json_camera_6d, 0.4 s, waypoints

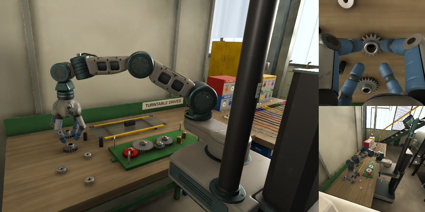R -372 121 804, -6 95 29, -98 -11 15, 48, tips 0 -33 157, 33 0 157, 0 34 157, -33 0 157. Base. Camera 443, 6 -95 -30
{"arm": {"position": [-0.372, 0.121, 0.804], "rotation": [-0.175, 0.279, -0.944, -0.983, -0.108, 0.150], "gripper": 0.048, "thumb": [0.000, -0.033, 0.157], "index": [0.033, 0.000, 0.157], "middle": [0.000, 0.034, 0.157], "ring": [-0.033, 0.000, 0.157]}, "base": [0.000, 0.000, 0.000]}

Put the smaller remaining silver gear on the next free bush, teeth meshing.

{"arm": {"position": [-0.372, 0.132, 0.807], "rotation": [-0.174, 0.279, -0.944, -0.983, -0.109, 0.149], "gripper": 0.038, "thumb": [0.000, -0.028, 0.157], "index": [0.029, 0.000, 0.157], "middle": [0.000, 0.029, 0.157], "ring": [-0.028, 0.000, 0.157]}, "base": [0.000, 0.000, 0.000]}
